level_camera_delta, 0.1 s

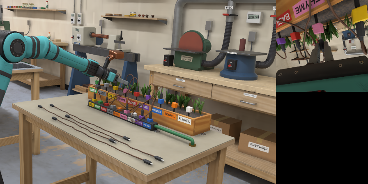R -52 342 1759, 84 38 38, -41 0 91, 12. Camera 505, 1 22 98, 100 -6 0

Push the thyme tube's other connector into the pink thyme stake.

R500510500500500500488
